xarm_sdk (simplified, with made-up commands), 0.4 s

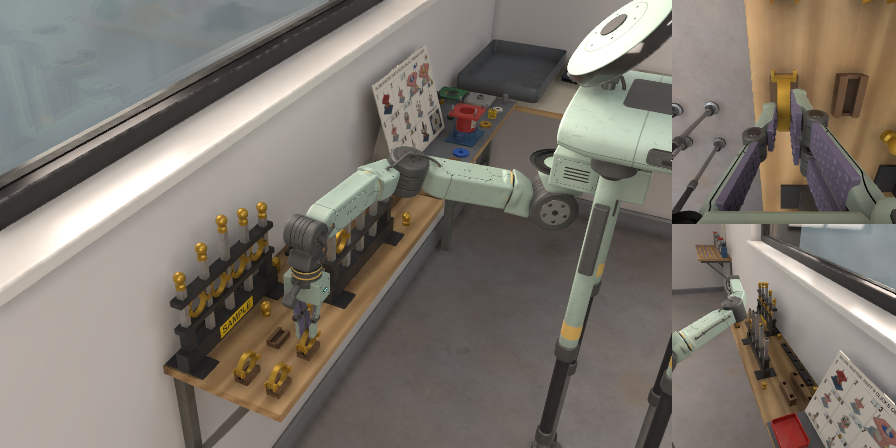R 602 520 70, 0 0 -100, 100 0 0, 11. Base. Camera 5 1522 1096, 39 -74 -55, -88 -47 0
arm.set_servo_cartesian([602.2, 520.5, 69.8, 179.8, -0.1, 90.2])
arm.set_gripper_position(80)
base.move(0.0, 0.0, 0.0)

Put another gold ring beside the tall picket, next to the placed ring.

arm.set_servo_cartesian([602.9, 510.1, 112.8, 179.9, -0.1, 90.2])
arm.set_gripper_position(2)
